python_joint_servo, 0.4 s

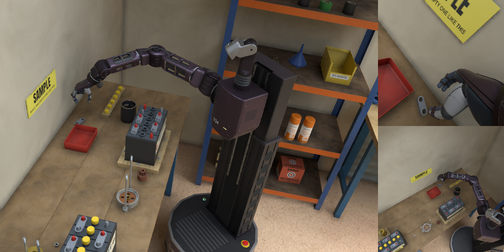R joints 110 73 -120 72 78 -50 37, 530 -534 929, 0 0 -100, 86 -52 0, 42, tips 12 12 104, 20 66 105, 5 67 105, -9 34 55, -18 33 50. Torso joints 604. Base. Camera 1149 957 2011, -53 -60 -59, -80 58 13
arm.servo_j([1.926, 1.267, -2.099, 1.251, 1.353, -0.879, 0.649])
arm.gripper.move(0.042)
arm.move_thumb(0.012, 0.012, 0.104)
arm.move_index(0.020, 0.066, 0.105)
arm.move_middle(0.005, 0.067, 0.105)
arm.move_ring(-0.009, 0.034, 0.055)
arm.move_little(-0.018, 0.033, 0.050)
torso.move(0.604)
base.move(0.000, 0.000, 0.000)

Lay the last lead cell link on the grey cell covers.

arm.servo_j([1.717, 1.168, -2.132, 1.104, 1.248, -0.773, 1.000])
arm.move_little(-0.018, 0.033, 0.049)
